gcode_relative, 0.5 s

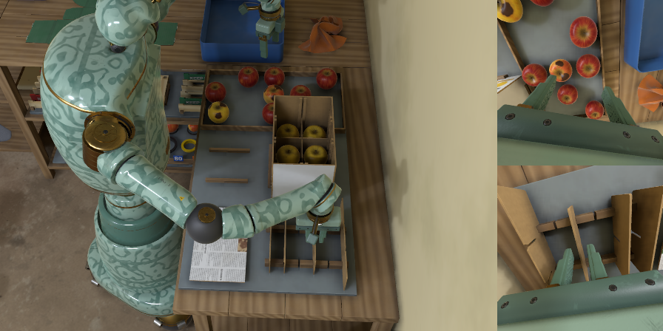R 592 -303 100, -1 1 -100, -100 -1 1, 24. L 452 346 205, 1 -1 -100, 39 92 -1, 76. Base. Camera 483 -1120 1454, -5 61 -79, 100 5 -2

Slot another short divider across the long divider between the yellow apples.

T1 G91 G1 X-0.3 Y0.0 Z-11.3 A-0.5 B0.0 C-0.5 S23.7
